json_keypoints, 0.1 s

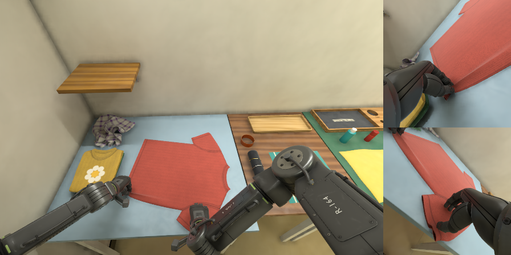R 328 15 19, 4 0 -100, 98 17 4, 36, tips 13 15 105, 18 64 105, 3 64 105, -11 64 102, -23 65 92. L 412 297 14, 0 0 -100, -100 4 0, 0, tips 13 -32 106, 18 -43 106, 4 -42 106, -10 -38 103, -23 -40 92. Base. Camera 132 8 709, 69 6 -72, 9 -100 0
{"right": {"points": [322.8, 14.2, 138.4, 300.1, 9.9, 17.4, 355.3, 19.6, 19.7], "thumb": [12.6, 15.2, 104.6], "index": [18.0, 64.0, 104.8], "middle": [3.2, 63.7, 105.0], "ring": [-10.8, 63.8, 101.9], "little": [-23.4, 65.3, 91.9]}, "left": {"points": [412.2, 296.9, 133.8, 402.4, 297.2, 13.8, 422.4, 296.4, 13.9], "thumb": [12.9, -31.9, 105.5], "index": [17.5, -43.0, 105.7], "middle": [4.4, -42.2, 105.5], "ring": [-10.5, -38.0, 102.5], "little": [-22.7, -39.8, 92.1]}, "base": [0.0, 0.0, 0.000]}

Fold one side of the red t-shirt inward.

{"right": {"points": [324.2, 14.6, 131.4, 300.6, 10.2, 10.5, 355.9, 20.0, 12.4], "thumb": [12.7, 15.2, 104.6], "index": [18.0, 63.9, 104.8], "middle": [3.1, 63.5, 104.9], "ring": [-10.8, 63.8, 101.8], "little": [-23.5, 65.2, 92.0]}, "left": {"points": [412.2, 297.4, 131.1, 402.1, 297.6, 11.1, 422.1, 296.8, 11.1], "thumb": [18.9, -75.6, 76.8], "index": [15.4, -19.4, 92.6], "middle": [4.1, -30.1, 98.1], "ring": [-10.5, -38.7, 102.5], "little": [-22.6, -39.8, 92.1]}}
